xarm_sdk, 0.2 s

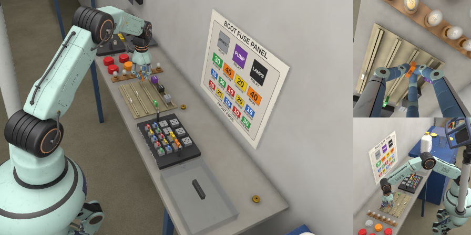R 465 389 947, 1 0 -100, 100 -1 1, 3, tips 0 -13 146, 5 5 146, -5 5 145. Base. Camera 61 -675 1753, 37 63 -69, 89 -44 7
arm.set_servo_cartesian([465.3, 388.8, 947.1, 179.3, -0.3, 89.2])
arm.set_gripper_position(16)
arm.move_thumb(0.0, -13.3, 146.2)
arm.move_index(5.3, 5.3, 145.8)
arm.move_middle(-4.7, 5.4, 144.9)
base.move(0.0, 0.0, 0.0)

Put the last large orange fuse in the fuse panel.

arm.set_servo_cartesian([462.9, 361.6, 982.1, 179.3, -0.2, 89.2])
arm.set_gripper_position(200)
arm.move_thumb(0.0, 16.0, 126.7)
arm.move_index(-25.7, -14.8, 114.9)
arm.move_middle(24.7, -14.5, 116.8)
